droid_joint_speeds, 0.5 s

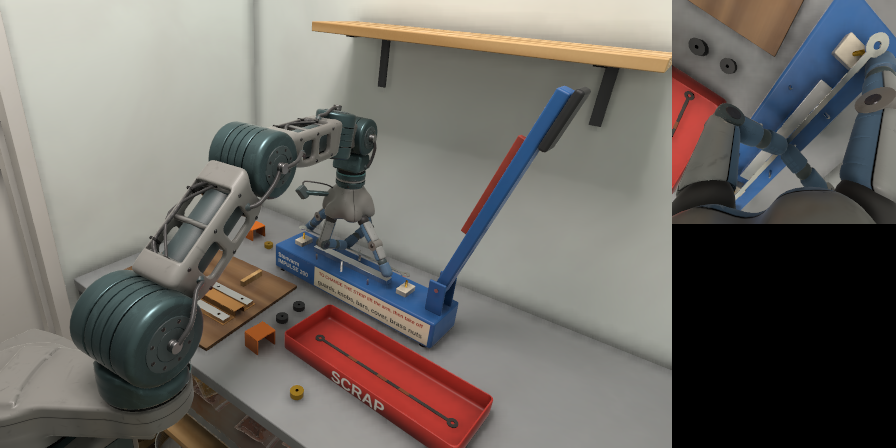R joints 53 -58 46 55 2 79 15, 658 -91 91, -1 -1 -100, 98 -20 -1, 0, tips 0 -8 128, 122 0 140, 0 8 128, -122 0 140. Torso joints 585. Base. Camera -69 -572 587, 74 51 -44, 60 -80 6

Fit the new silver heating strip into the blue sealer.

[0.00, 0.01, 0.02, 0.00, -0.01, -0.02, -0.01, 1.00, 0.000, 0.000, 0.000, 0.000, 0.000, 0.000, 0.000, 0.000, 0.000, 0.000, 0.000, 0.000, 0.000, 0.000, 0.000, 0.000]
